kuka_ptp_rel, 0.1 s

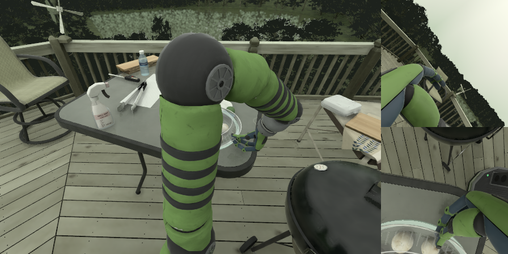R joints 110 -17 -12 125 34 63 64, 21 -636 1031, 80 -34 -49, -45 20 -87, 0, tips 15 34 146, 25 48 145, 7 50 144. L joints -30 -17 -15 132 -59 -25 116, 491 82 1318, 24 -97 -2, -96 -24 -12, 118, tips 15 27 141, 23 -110 144, 6 -110 144. Torso joints 392. Camera 1 -80 1517, 28 -72 -63, -93 -36 0

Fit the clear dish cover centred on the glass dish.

R: PTP_REL {A1 0.54, A2 -0.63, A3 1.89, A4 -0.57, A5 -3.07, A6 -0.45, A7 3.25}
R: GRIP(0.0)
R: SET_thumb({thumb_x -2.0, thumb_y -17.0, thumb_z 5.0})
R: SET_index({index_x 3.0, index_y 14.0, index_z 5.0})
R: SET_middle({middle_x 0.0, middle_y 13.0, middle_z 4.0})
